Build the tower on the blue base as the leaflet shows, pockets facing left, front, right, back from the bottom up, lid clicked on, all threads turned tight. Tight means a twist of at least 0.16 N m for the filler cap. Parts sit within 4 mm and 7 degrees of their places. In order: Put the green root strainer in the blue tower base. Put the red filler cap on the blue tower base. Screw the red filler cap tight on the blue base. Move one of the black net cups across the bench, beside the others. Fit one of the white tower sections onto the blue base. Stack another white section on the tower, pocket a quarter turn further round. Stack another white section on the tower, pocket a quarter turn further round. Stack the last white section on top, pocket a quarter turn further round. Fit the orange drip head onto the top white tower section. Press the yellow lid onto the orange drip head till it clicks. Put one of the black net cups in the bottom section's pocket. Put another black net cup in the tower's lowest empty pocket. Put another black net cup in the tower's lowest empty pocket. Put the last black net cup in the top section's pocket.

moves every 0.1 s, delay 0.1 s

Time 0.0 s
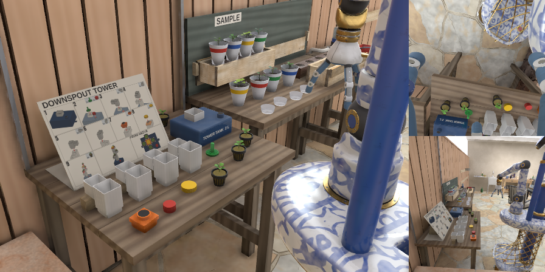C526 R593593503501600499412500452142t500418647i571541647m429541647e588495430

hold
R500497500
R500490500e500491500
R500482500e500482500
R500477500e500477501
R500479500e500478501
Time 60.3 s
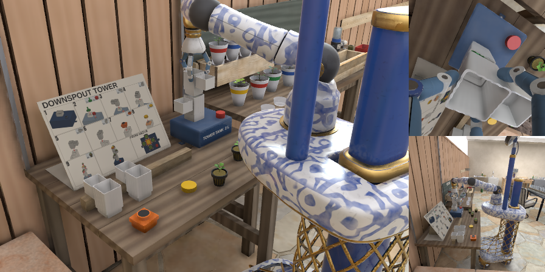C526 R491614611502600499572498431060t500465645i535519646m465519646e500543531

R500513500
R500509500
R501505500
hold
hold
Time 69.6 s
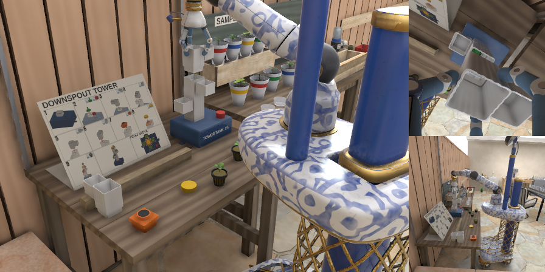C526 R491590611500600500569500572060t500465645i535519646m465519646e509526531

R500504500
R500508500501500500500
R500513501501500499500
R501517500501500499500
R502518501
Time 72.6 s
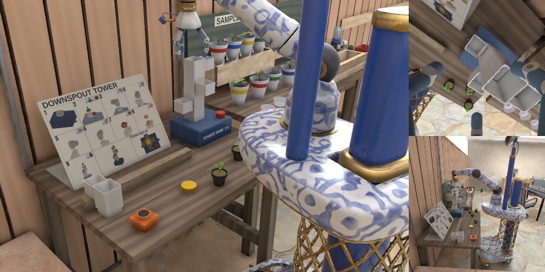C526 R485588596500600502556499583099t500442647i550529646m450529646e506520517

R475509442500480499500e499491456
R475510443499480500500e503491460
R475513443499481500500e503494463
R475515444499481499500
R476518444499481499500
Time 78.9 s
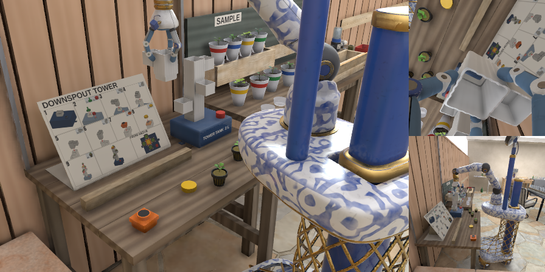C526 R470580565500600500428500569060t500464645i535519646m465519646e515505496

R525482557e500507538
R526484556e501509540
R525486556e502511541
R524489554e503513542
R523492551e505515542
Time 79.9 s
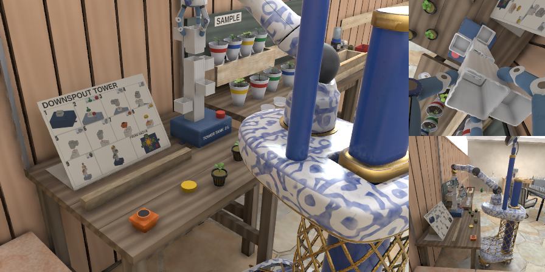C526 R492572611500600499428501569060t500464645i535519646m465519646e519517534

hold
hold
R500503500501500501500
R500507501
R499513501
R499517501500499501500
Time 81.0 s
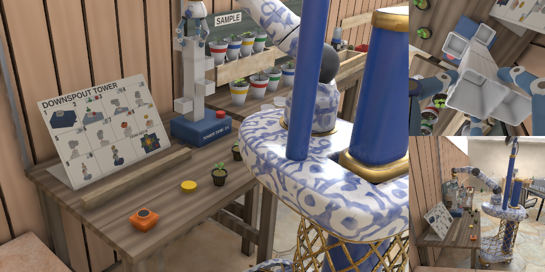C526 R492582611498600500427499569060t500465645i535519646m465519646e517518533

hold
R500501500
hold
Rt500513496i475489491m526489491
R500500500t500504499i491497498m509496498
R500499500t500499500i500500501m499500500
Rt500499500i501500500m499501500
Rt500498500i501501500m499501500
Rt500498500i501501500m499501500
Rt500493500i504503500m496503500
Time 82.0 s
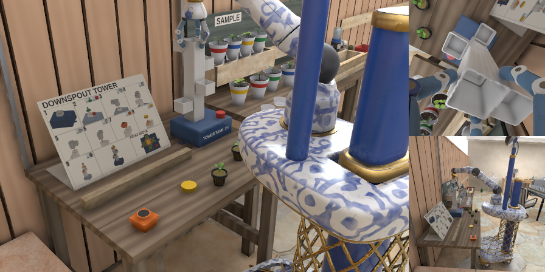C526 R492582611498600500427499569066t500462646i537520646m463520646e517518533

Rt500487501i510507500m490507500
R500499500t500483501i513508500m487508500
R500496500t500487501i509506500m490506501
R500493500t500492500m495503500
R500488500
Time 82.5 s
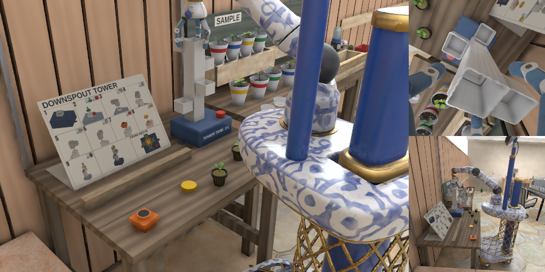C526 R492581611498600500427499569097t500444647i549528647m450528647e517518533

R500482499i501501500
R499470493
R497460484e504487488
R494463466e502480471
R490474450500499500500
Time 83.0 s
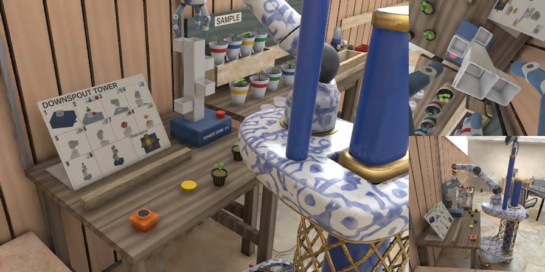C526 R491567607498600501427498569099t500442646i550529647m450529646e519514531

R488489440500498499500
R487501437
R487511437499499499500
R487516437e511484454
R488520438499499499500e511488459
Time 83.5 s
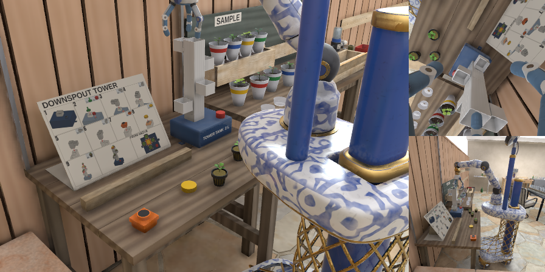C526 R483566576498600501426498567100t500442646i550529647m450529646e522501506

R488523439499498499500e513490464
R489526441e512492469
R489529443e510495472
R488532444499499500500e507498474
R489534445e504502476
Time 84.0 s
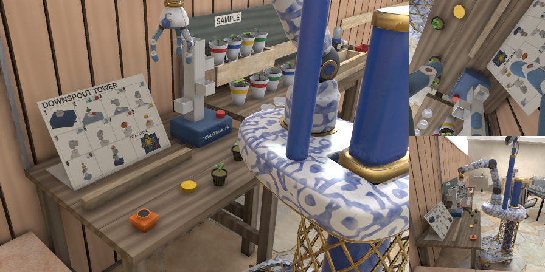C526 R476579546499600501425499566100t500442646i550529647m450529646e528496487

R490535447499499500500e500504477
R490537448
R490539450500499500500
R490541451
R490542452499499500500
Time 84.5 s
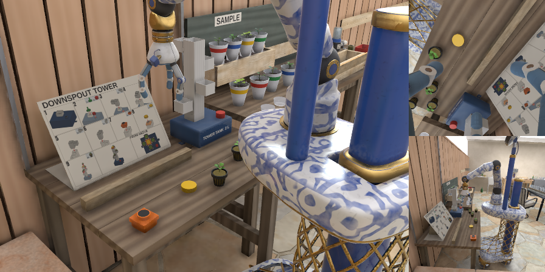C526 R470599519499600501423499564100t500442646i550529647m450529646e528498474

R491543453499498500500
R492544454e486521476
R492544456
R491544457500499500500
R491544459
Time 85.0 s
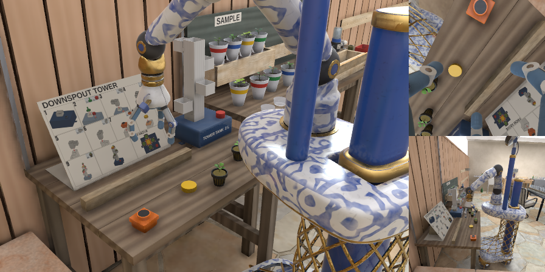C526 R464622495500600501422500563100t500442646i550529647m450529646e520508462

R492544461
R492544462e486529481
R493543465499499501500e486530482
R493543468e487531484
R494543472e487531488
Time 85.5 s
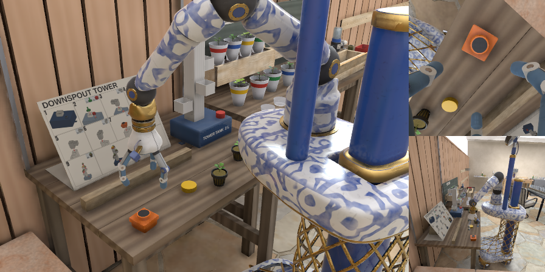C526 R460645475500600501421500562100t500442646i550529647m450529646e513523452

R495541478499499500500e488531491
R496532486
R497521494
R499510498
hold
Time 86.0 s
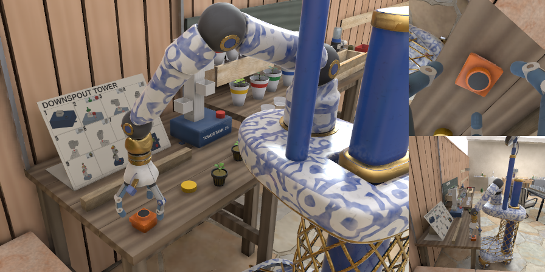C526 R458662467501600500421500561100t500442646i550529647m450529646e507537447

hold
hold
hold
R499506501t500503500i498499500m503499500
R499513501500499500500t500509500i493496500m508496500
R499517500t500512500i490494500m511494500
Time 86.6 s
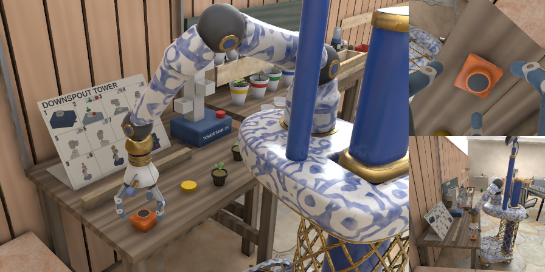C526 R457663467500600500421500561099t500442646i550529647m450528646e506538448

R499515500i490494500m511494500
R500510500t500506500i490494500m511494500
R500505500t500509500i490494500m510494500
R500501500t500511500i489494500m510494500
Rt500512500i500501500m499501500
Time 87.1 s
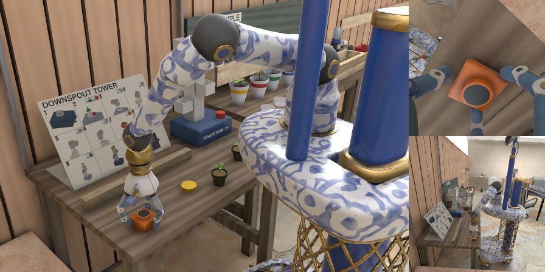C526 R457670467501600500420500560069t500456647i537521647m464520647e504542448

Rt500501500i495499499m505499499
Rt500507497i484492495m516492495
Rt500514495i473484490m527484490
Rt500519494i469484488m530484488
hold
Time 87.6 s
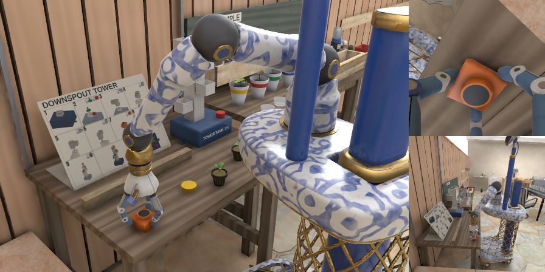C526 R457670467500600500420500560061t500463646i536518646m465518646e504542448

R500499500t500519494m529487489
R500492500t500518494i471487489
R501483501m530487489
R502468508e510476501
R503456516e513468504
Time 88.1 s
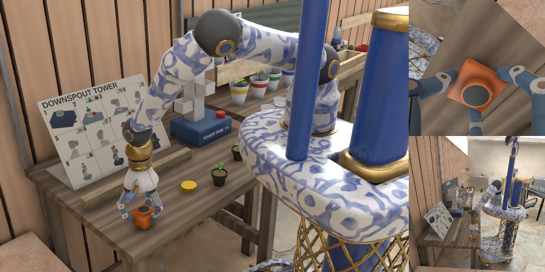C526 R457665468500600500420500560060t500464646i535518646m466518646e505540448

R506449526e515462510
R507448534500501500500
R508448539
R509449542
R510451544501501499500e515469520
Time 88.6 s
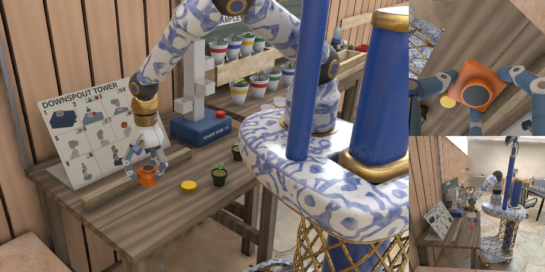C526 R461639483499600499421500561060t500464646i535518646m466518646e512521455

R510452545i470487489m530488488e515473519
R509453546501501499500e515475520
R510454547500501499500e515477522
R510455548500502500500e514480522
R510455548
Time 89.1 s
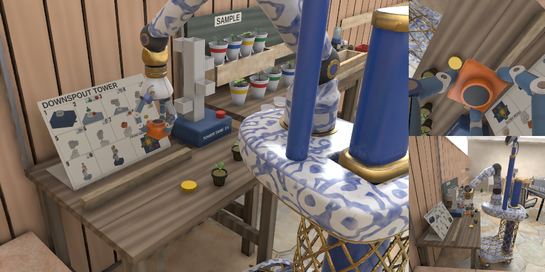C526 R467614506500600499422500563060t500464646i535518646m466518646e521506466

R510457549
R510458551501501499500i469488488
R511460553
R511462553501501499500
R511464554500502500500e498497522
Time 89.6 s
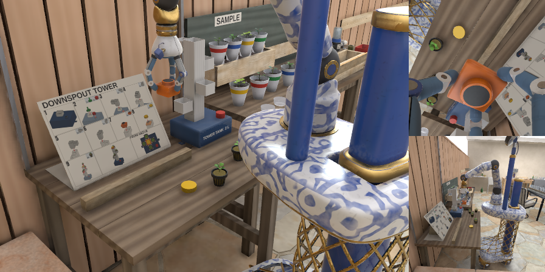C526 R473592532500600500423500564060t500464646i535519646m466518646e527497479

R511466555m531488488
R512469557
R512472558501501500500
R512474559501502500500
R513477560
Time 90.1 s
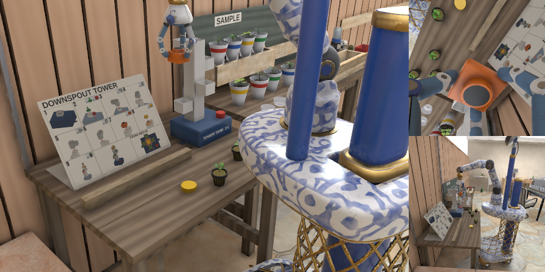C526 R480576561500600500425500566060t500464646i535519646m466518646e525497493

R513480561501501500500e484515538
R513483561501502500500
R512485560i469489489m532489488
R513486558
R512489555500501500500
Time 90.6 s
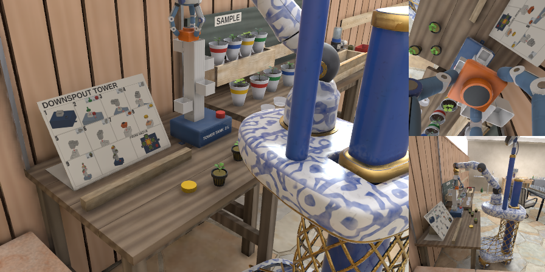C526 R488566592500600500427500568060t500464646i535519646m466518646e519505514

R511493549t500516495m531489489
R508500536501501501500
R505504521501501501500
R501503508i468489488m532488487
hold
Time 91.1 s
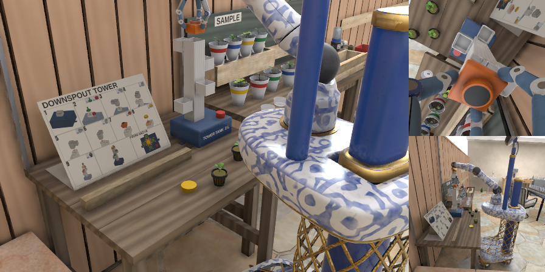C526 R493565611500600500428501569060t500465645i535519646m466519646e521515535

hold
Ri469489489m531489488
R500501500
R500504500501500500500
R500508500
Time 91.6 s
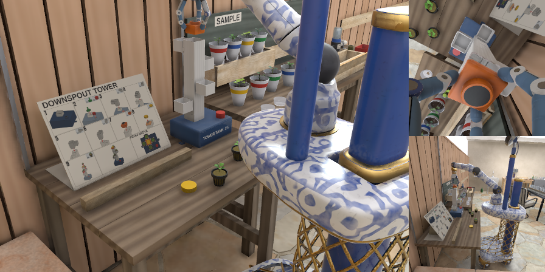C526 R493566611500600500428500569060t500465645i535520646m466519646e521516535

R499513500502500500500
R499517501
R499518500e493503494
R500516500
R500513500
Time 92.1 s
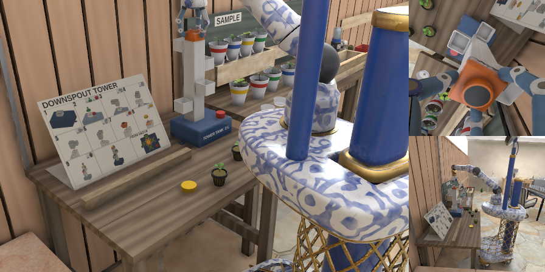C526 R492573611500600502428499569060t500465645i535520646m466519646e518516533

R500509500
R500505500
R500502500
Rt500514496m532489488
hold
Rt500510497i476490493m524490492
R500501500t500504499i491497498m509497498
Rt500499500i500500501m499500500
Rt500499500i501500500m499500500
R500500500t500498500i501501500m499501500
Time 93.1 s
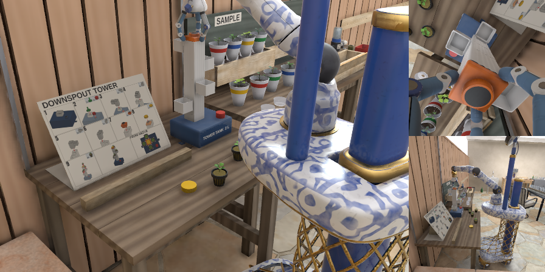C526 R492576611500600502428499569063t500465645i536521647m464520646e517517532

Rt500498500i501501500m499501500
Rt500493500i504503500m496503500
Rt500487501i510506500m490506500
R500499500t500487501i508505500m492505500
R500496500i504503500m495503500
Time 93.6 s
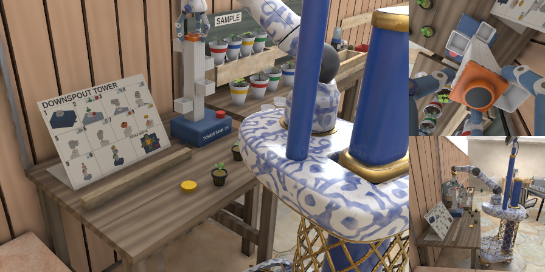C526 R492576611500600502428499569075t500457646i541523647m460523646e517517532

R500493500m499501500
R501489500
R501485499
R504479492
R509476481
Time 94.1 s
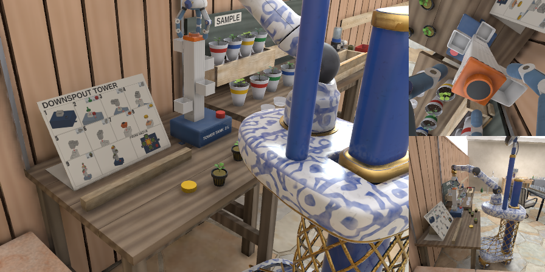C526 R492572611500600502428499569088t500448646i545526647m455526646e518516533

R516484466
R522498453e512466449
R526510447e517467446
R526517446e524470450
R524523447499500499500e528474458
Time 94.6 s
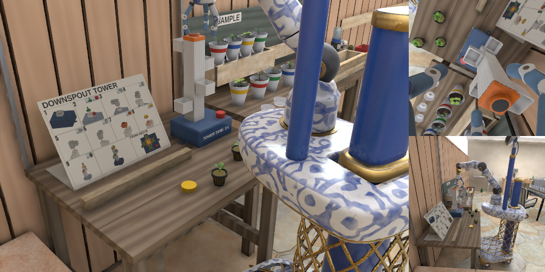C526 R500567593499600503428498569088t500448646i545526647m455526646e524501513

R520528447
R514533448
R509537450499500499500
R504540452e513494482
R499542455e503499484
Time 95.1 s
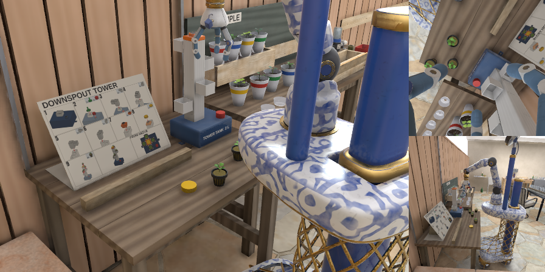C526 R508583566499600502428498569088t500448646i545526647m455526646e539490495

R495544457499500499500
R492545459
R489546461
R487547464499501500500
R485548466
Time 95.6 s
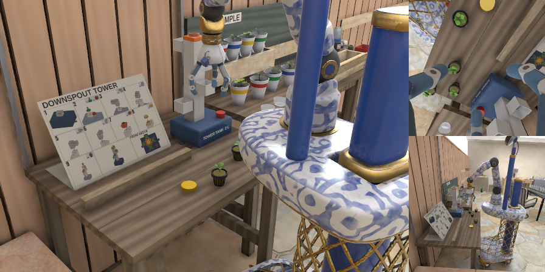C526 R505606544501600502428499569088t500448646i545526647m455526646e535492488

R484548467e468520492
R484547468e468522493
R484547469e469523496
R484547471e470525500
R485546473e471526502
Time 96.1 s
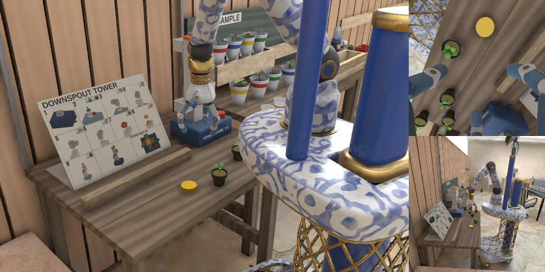C526 R496632527501600501428500570088t500448646i545526647m455526646e518503484

R486545475e472527504
R487544477e473528506
R488543481e475529510
R491540485e478528514
R494531491
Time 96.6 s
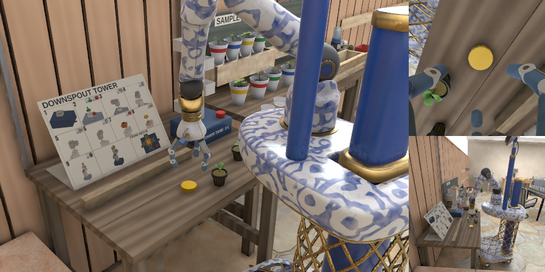C526 R489656514501600501428500569088t500448646i545526647m455526646e504518485

R497520496499500501500
R499509499
hold
R499500500
hold
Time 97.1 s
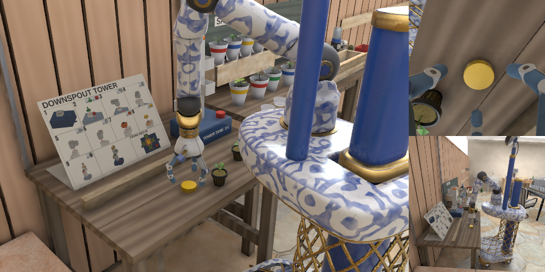C526 R488665512500600500428500569088t500448646i545526647m455526646e499524490

R499501500t500503500i498499500m503499500
R499506500t500509500i493496500m507496500
R498512499t500512500i490494500m511494500
R498515500t500512500i490494500m510494500
R499514500t500512500i490494500m510494500
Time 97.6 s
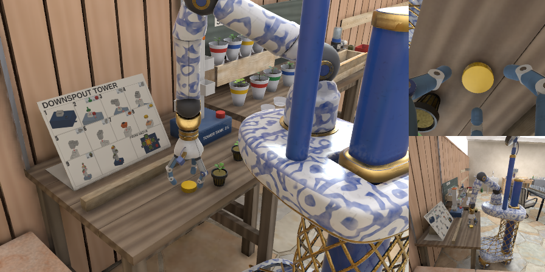C526 R487668512500600500428500569074t500456646i540523647m461523647e498527492

R500510500t500511500i489494500m510494500
R500505500t500511500i489494500m510494500
Rt500501500i495497500m504498500
Rt500509497i488493495m512493495
Rt500522490i473484485m527484485
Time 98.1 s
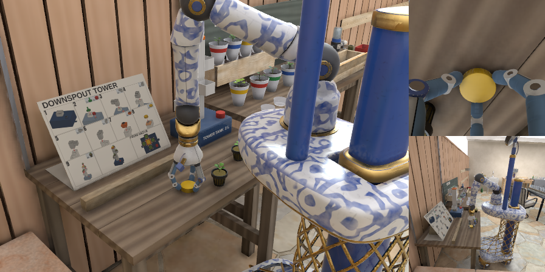C526 R487672512500600500428500569047t500469647i528516647m472516647e496530496

Rt500533482i462478473m539478473
Ri462479474m538478474
Ri463479475
Rt500530484
R500499500m537476474
R500493500
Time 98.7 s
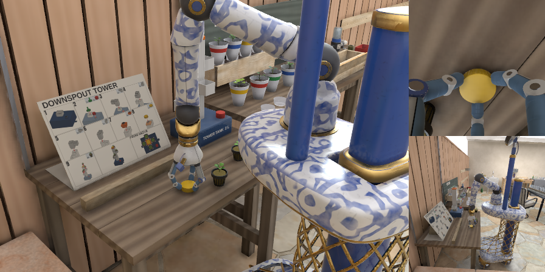C526 R487673512500600500428500569042t500472645i526515646m474516646e496530496

R500485501
R500471504
R500459508e519472473
R501450515e524468475
R501446521e527467481
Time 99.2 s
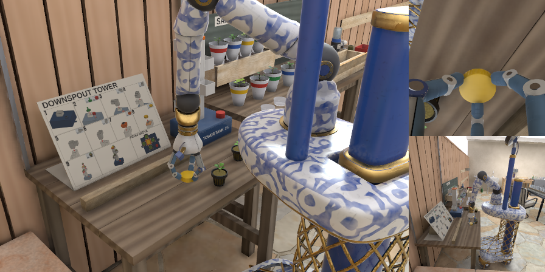C526 R487661513500600500428500569042t500472645i526515646m474516646e501522489

R501444525e527469488
R501445528e527472493
R500445530e526475497
R500446531e525478500
R500446531i463480475m537475474e524480503
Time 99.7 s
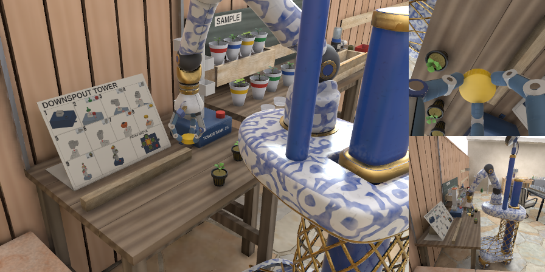C526 R488633526500600500428500570042t500472645i526515646m474516646e515506483

R501447532500500500500e522483505
R501448534e519486507
R500448535e516489509
R500448536e513491511
R500449537e509494513
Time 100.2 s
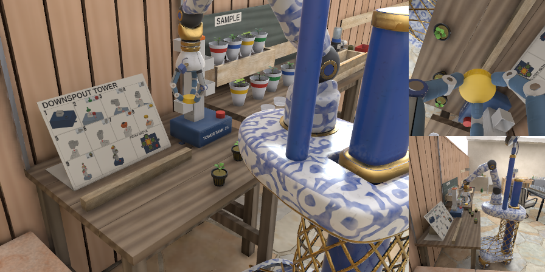C526 R489605543500600500428500570042t500472645i525515646m474515646e526497486

R500451539e504497515
R500453541e499500517
R501455544e494503520
R501456546500499500500e491506524
R500459548e488509528
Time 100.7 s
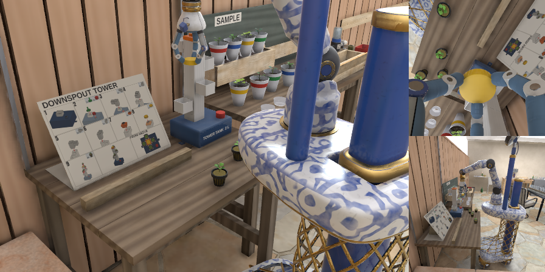C526 R490580563500600500429500570042t500472645i525515646m474515646e529495494

R500463550e485513534
R501467553e485517540
R501471556e486522547
R501477557
R501485556
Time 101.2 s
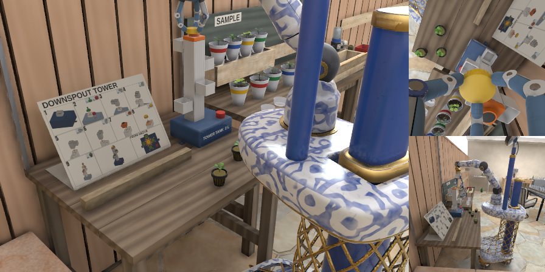C526 R492561589501600499428501570042t500472645i525515646m474515646e522503513

R501498548
R501510538t500530485m537475473
R500515523
R500515510
R500510502
